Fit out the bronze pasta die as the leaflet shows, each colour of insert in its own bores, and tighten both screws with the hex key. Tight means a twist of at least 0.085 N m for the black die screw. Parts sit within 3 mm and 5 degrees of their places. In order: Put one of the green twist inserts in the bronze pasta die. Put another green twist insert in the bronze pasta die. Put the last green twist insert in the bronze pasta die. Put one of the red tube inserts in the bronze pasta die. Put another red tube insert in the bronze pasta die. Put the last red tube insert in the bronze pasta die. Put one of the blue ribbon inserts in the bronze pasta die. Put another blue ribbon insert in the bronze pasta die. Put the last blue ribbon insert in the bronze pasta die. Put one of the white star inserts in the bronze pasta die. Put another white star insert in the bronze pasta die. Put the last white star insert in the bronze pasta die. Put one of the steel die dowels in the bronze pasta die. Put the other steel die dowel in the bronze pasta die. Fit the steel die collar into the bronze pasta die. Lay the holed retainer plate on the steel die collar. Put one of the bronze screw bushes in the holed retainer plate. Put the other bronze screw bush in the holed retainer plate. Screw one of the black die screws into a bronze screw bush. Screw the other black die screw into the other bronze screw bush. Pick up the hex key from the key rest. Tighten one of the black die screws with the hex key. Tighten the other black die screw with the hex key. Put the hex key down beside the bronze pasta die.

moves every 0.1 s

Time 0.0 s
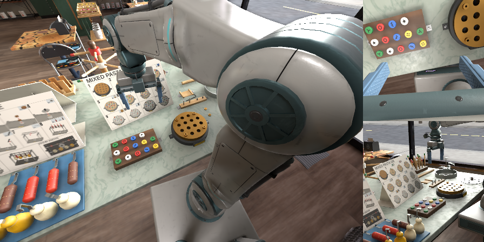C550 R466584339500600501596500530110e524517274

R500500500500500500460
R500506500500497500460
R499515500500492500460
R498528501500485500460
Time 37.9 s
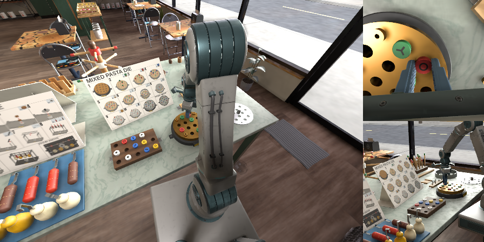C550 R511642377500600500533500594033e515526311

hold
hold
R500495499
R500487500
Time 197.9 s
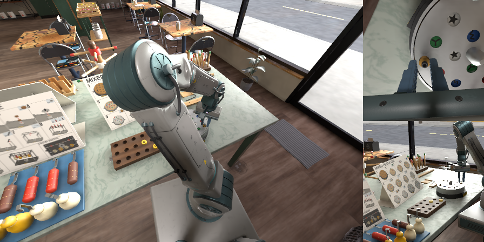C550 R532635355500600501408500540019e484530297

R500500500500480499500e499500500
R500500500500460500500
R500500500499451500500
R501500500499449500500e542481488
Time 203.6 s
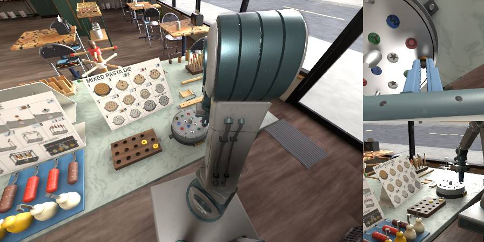C550 R532636355500600501597500477008e520519289

R500499500500555500500
R501499500500555500500
R501499500501555500500
R501499500501555500500
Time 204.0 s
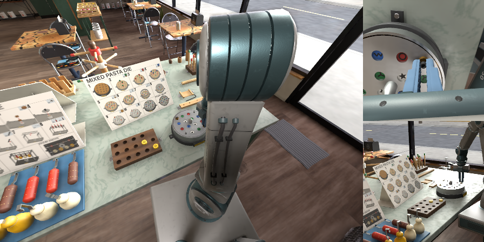C550 R532636355500600501549501413008e518519289

R501499500500555500500
R501499500500555500500
R501499500501555500500e488502500
R501499500501555500500
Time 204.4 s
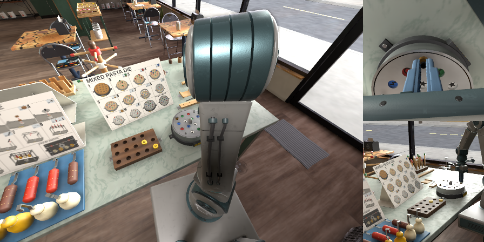C550 R532636355500600501468501405008e515520290

R501499500500555500500
R501499500500555500500
R501499500500555499500
R501499500500555499500
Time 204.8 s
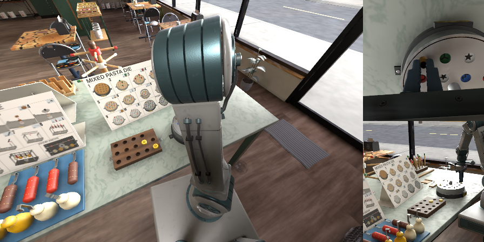C550 R532636355500600501408500460008e505522291

R501499500500555500500
R501499500500555500500
R501499500500551499500
R501499500500532499500
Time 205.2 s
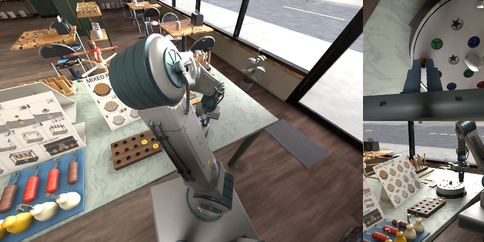C550 R532636355500600500407500536008e488528295

R501499500500512499511e485509503
hold
R500500500500500500500
R500500500
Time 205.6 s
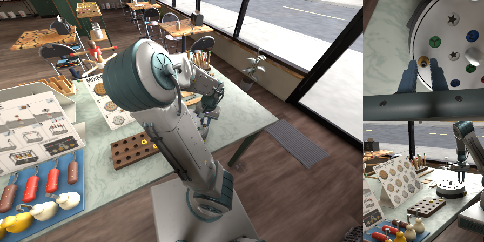C550 R532635355500600501408500540019e485530296

R500500500500497500500e497501500
R500500500500478500500e501499499
R500500500500459500500
R501500499500450500500
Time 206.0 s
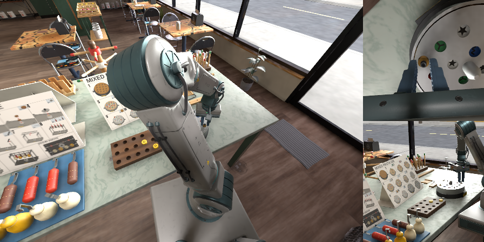C550 R532635355500600501400500500019e487528295

R501500499500448500500e543480489
R500500500499448499500
R500500501500449499500
R499500500500449500500
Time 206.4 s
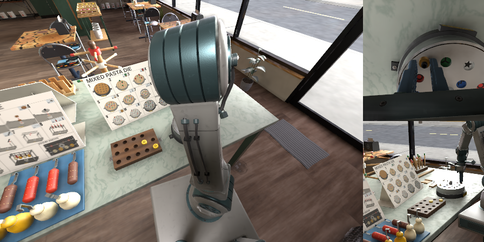C550 R532636355501600501430501429019e504522291

R499500499499448500500
R500500500499449500500
R500500501500449500500
R500499500500449500500
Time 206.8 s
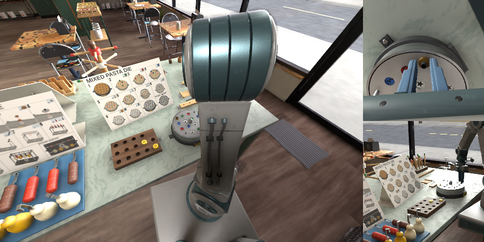C550 R532636355501600501501501400019e514520290

R500499499499449500500
R500500500499448500500
R500501500500448500500
R500500500500449500500
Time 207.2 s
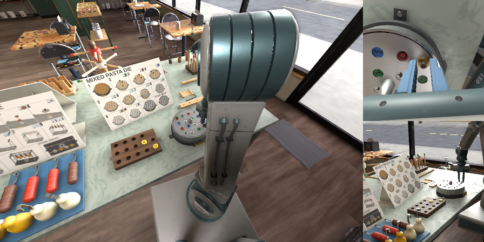C550 R532636355501600501571500430019e518519289

R500500500499449500500
R500500500499448500500
R500500500500448500500
R500500500500449500500
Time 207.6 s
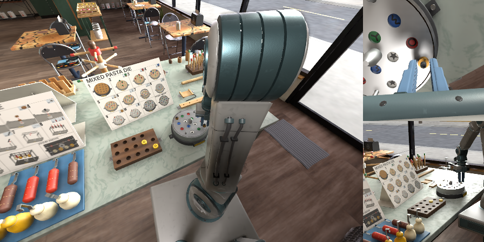C550 R532635355500600501600500500019e520519289

R500500500500449500500
R500500500500448500500
R501500500500448500500
R500500500500448499500
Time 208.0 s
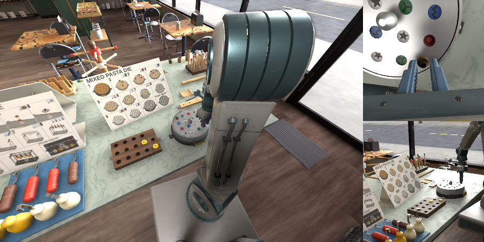C550 R532636355500600501570499571019e522519289

R500500500500448499500
R500500500499449500500
R500500500499449500500
R500500500500448500500
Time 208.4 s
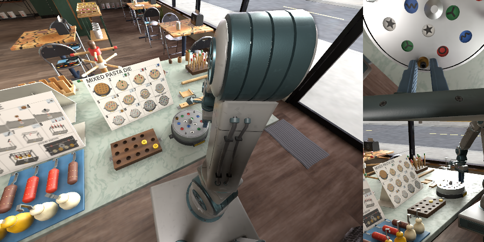C550 R532636355501600501500499600019e522519289

R500500500500448500500
R500500500500448500500
R500500500500448500500
R500500500500449500500
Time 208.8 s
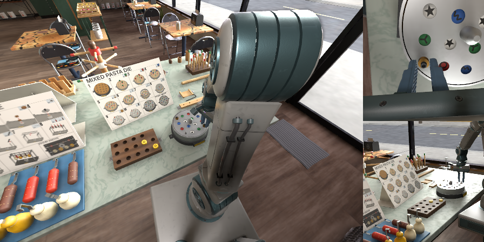C550 R532635355500600501429500570019e523519289

R500500500500452500500
R500500500500470500500
R500500500500490500500
hold
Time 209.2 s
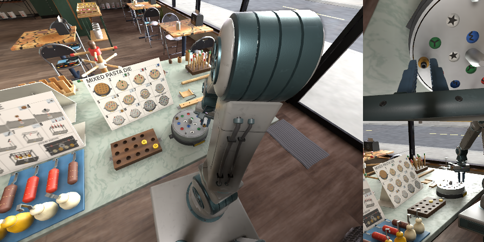C550 R532636355500600501408500540019e523519289

hold
R501499500500500500500
R501499500500500500481
hold
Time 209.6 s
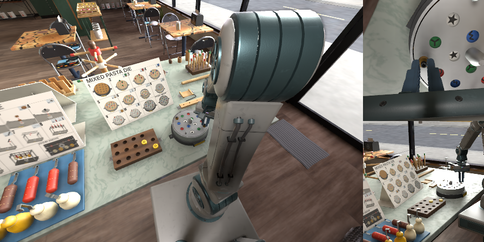C550 R532635355500600501408500540008e524519289

hold
hold
R500500500500504500500
R500500500500523500500
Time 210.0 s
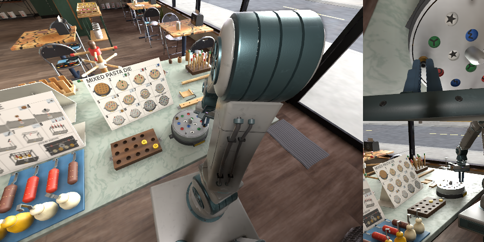C550 R532635355500600501412500547008e524519289

R500500500500544500500e495501501
R500500500500553500500
R500500500500554500500
R500500500500555500500
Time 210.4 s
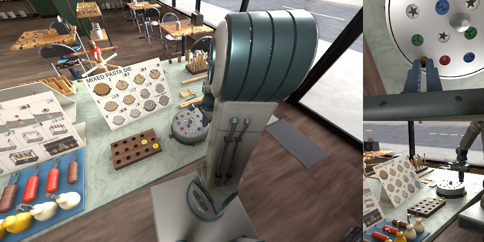C550 R532635355500600501471499596008e522519289

R500500500500555500500
R500500500500555500500
R500500500500555500500
R500500501501555500500
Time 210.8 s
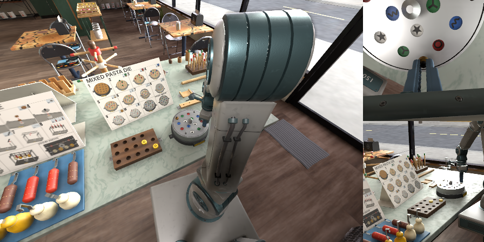C550 R532635355500600500552499586008e522519289

R500500501501555500500
R500500501501555500500
R500500501500555500500
R500500501500555500500
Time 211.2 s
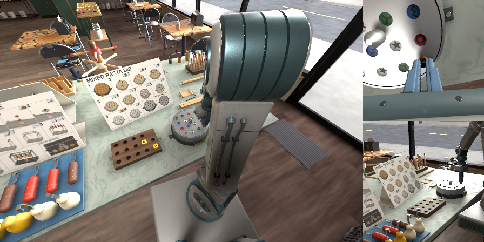C550 R532635355501600500598499519008e521519289

R501500501501555500500e494500501
R501500501501555500500
R501500501501555500500
R501500501501556500500
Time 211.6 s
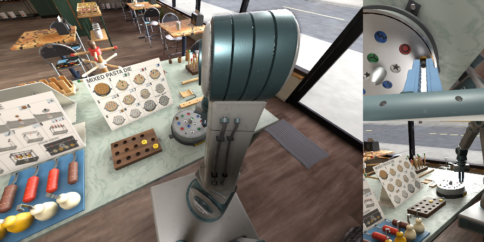C550 R532635355500600500580500440008e519519290

R501500501501555500500
R501500501501555500500
R501500501501555500500e491502501
R501500501501555500500
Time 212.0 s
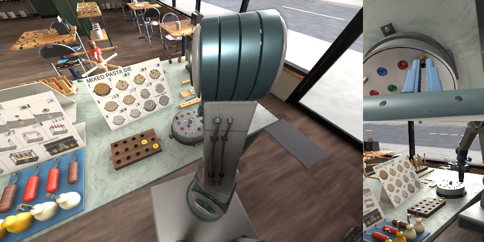C550 R532635355500600501509501400008e516519290

R501500501500555499500
R501500501500555500500
R501500501501555500500
R501500500501555499500e473506503
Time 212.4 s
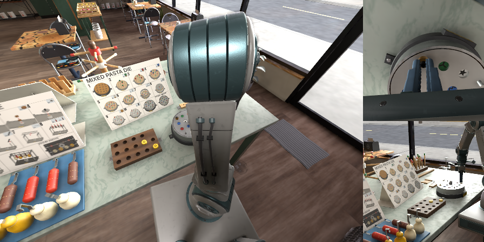C550 R532636355500600501432500426008e510520291

R501500500501555499500
R501500500500555500500
R501500500500555500500
R501500500500555499500
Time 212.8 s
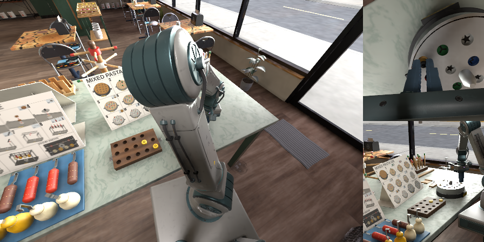C550 R532636355500600501400500501008e495525294

R501500500500551499500
R501500500500533499500
R501500500500513499511e485509505
hold
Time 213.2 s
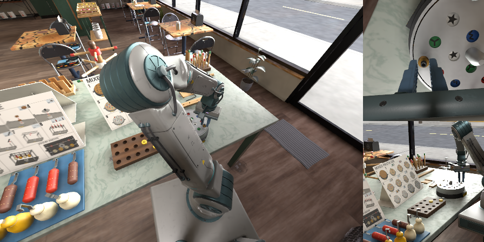C550 R532636355501600501409500541019e482532297

R500500500500500500500
R500500500
R500500500500496500500
R500500500500478500500
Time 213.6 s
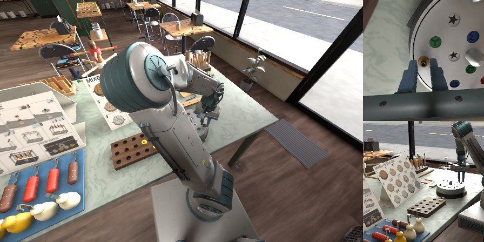C550 R532636355501600501406500534019e483531297

R500500500500459500500
R501500500500450500500
R500500500500448499500
R500500500500448499500
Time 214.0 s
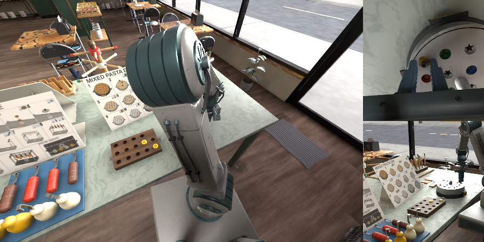C550 R532636355501600501408501461019e496524293

R500500500499449500500
R500500500499449500500
R500499500500448500500
R500499499500449500500
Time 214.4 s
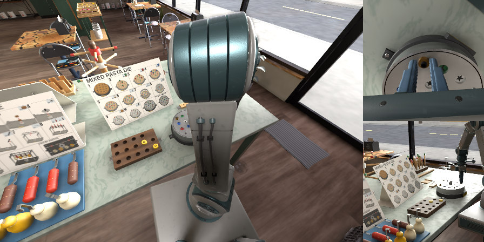C550 R532635355501600501463501407019e510520291

R500500500499449500500
R500501500499449500500
R500500500500449500500
R500500500500448500500
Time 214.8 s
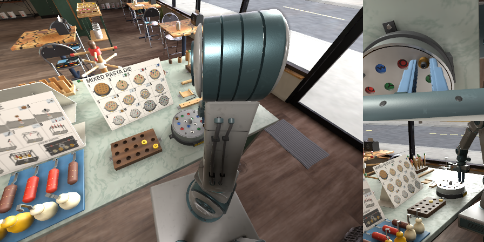C550 R532636355501600501539501408019e516519290

R500500500499448500500
R500500500499449500500
R500500500500449500500
R500500500500448500500
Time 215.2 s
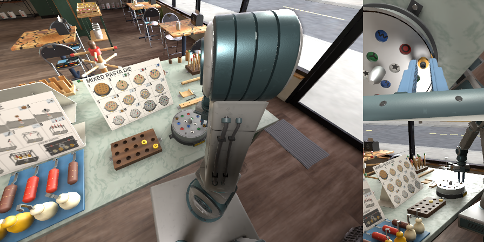C550 R532636355500600501593500462019e519519290

R500500500500448500500
R500500500500448500500
R500500500499449500500
R500500500499449499500
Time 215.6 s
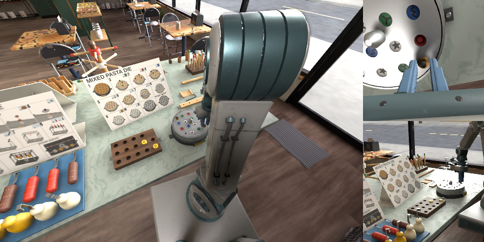C550 R532636355500600500592499538019e521519290

R500500500500448500500
R500500500500448500500
R500500500500449500500
R500500500500448500500
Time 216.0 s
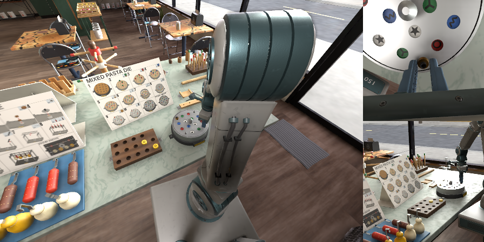C550 R532636355500600501538499592019e522519289

R501500500500448500500
R500500500500448500500
R500500500500448500500
R500500500500449499500
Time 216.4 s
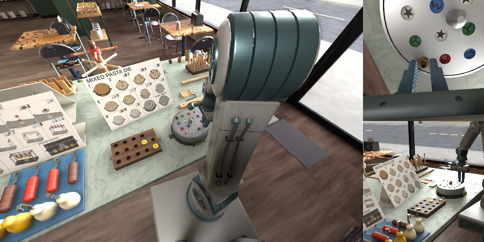C550 R532636355500600501461499592019e523519289

R500500500500449499500
R500500500499448500500
R500500500499452500500
R500500500500470500500
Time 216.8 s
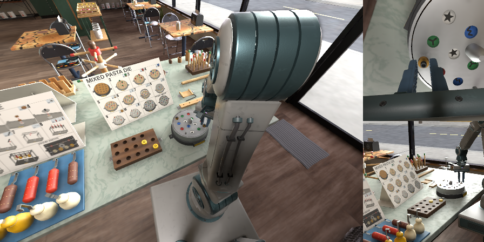C550 R532636355501600501410501544019e523519289

hold
hold
hold
R500500500500500500500
R500500500500500500481
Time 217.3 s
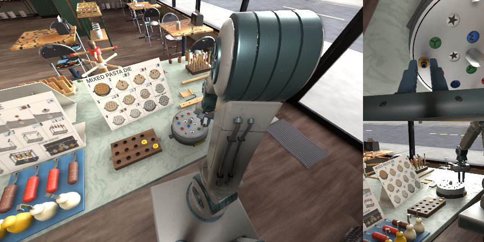C550 R532636355501600501408500540017e523519289

hold
hold
hold
R501500500500504500500
R501500500500522500500
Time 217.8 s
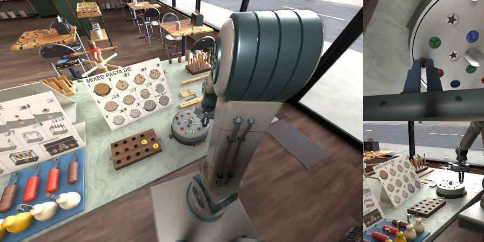C550 R532636355501600501409500542008e524519289

R501500500500542500500e495501501
R501500500500551500500
R500500500500553500500
R500500500500553500500
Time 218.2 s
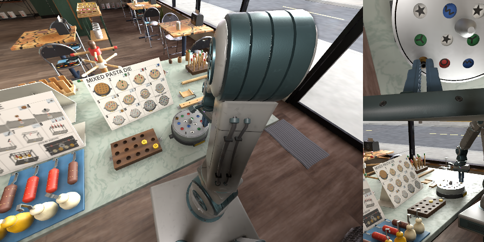C550 R532635355500600501459499591008e522519289

R501500500500553500500
R501500500500553500500
R501500500500553500500
R501500500500553500500
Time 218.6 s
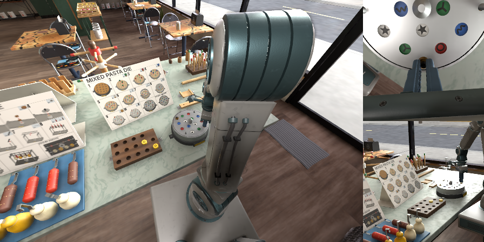C550 R532635355500600501537499593008e522519289

R501500500500553499500
R501500500500553499500
R501500500501553500500
R501500500501553500500
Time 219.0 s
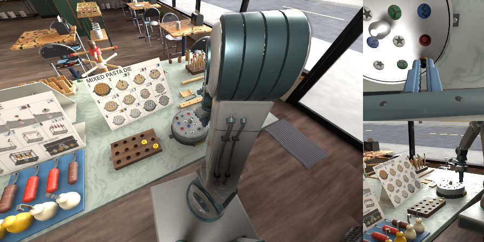C550 R532636355500600501592499538008e521519289

R501500500500553500500e494501501
R501500500500553500500
R501500500500553500500
R501500500501553500500
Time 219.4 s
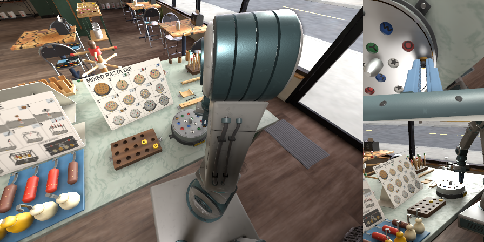C550 R532635355500600501592500460008e519519290

R501500500501553500500
R501500500500553500500
R501500500500553500500e489501503
R501500500500553500500
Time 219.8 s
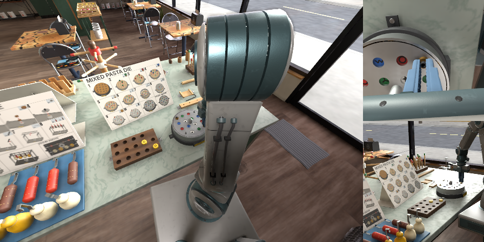C550 R532636355500600501535501406008e517519290

R501500500500552499500
R501500500500552499500
R501500500501553500500
R501500500501553500500
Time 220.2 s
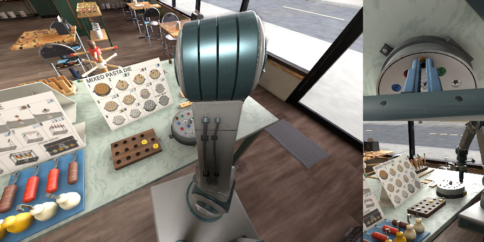C550 R532636355500600501457501410008e511520290

R501500500500549500500
R501500501500532499500
R501500501500513499511
hold
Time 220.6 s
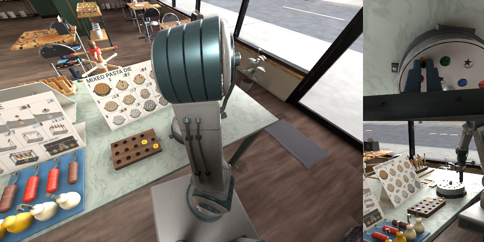C550 R532636355500600500419501441010e505522292

hold
hold
R499498499
R500489500
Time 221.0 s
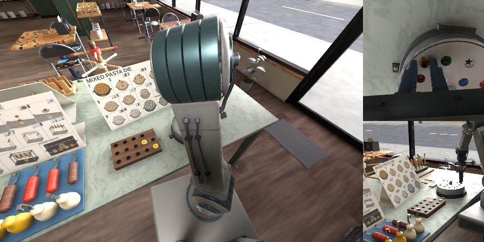C550 R532636355501600501419501441019e505522291

R500481500e507496485
R500486500
hold
hold
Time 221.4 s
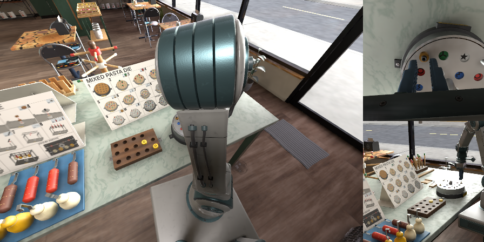C550 R532630355501600501419501441019e507520287

hold
R500493499
R500485500
R500475500
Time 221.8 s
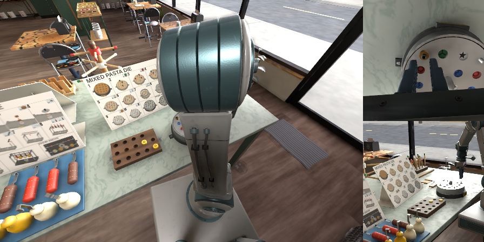C550 R532627355501600501419501441019e507520285

R500469500
R499472500
R499481500
R500491500
